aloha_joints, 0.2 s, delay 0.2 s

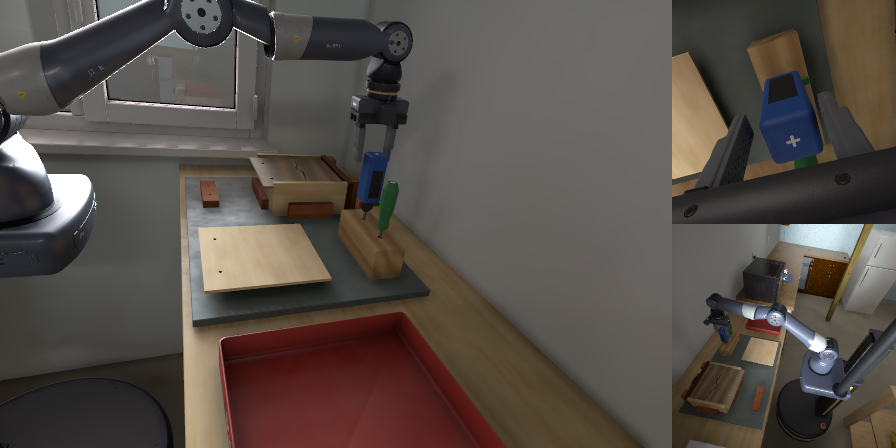R joints 1 67 18 0 93 88, 731 -14 233, 4 0 -100, 100 2 4, 56. Torso joints 591. Base. Camera 357 -726 454, 36 82 -44, 93 -34 14
[0.022, 1.167, 0.311, 0.000, 1.621, 1.533, 0.51, 0.591, 0.000, 0.000, 0.000]

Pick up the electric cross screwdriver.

[0.041, 1.256, 0.291, 0.003, 1.602, 1.515, 0.51, 0.591, 0.000, 0.000, 0.000]
